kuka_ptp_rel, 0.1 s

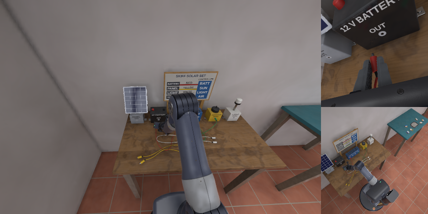R joints -10 55 93 154 22 42, 650 143 69, 73 30 -61, 10 -94 -33, 13. Torso joints 537. Base. Camera 27 149 754, 78 -4 -62, -5 -100 0

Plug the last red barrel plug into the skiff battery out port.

PTP_REL {A1 0.44, A2 1.19, A3 -1.74, A4 0.40, A5 -0.49, A6 1.67}
GRIP(0.4)
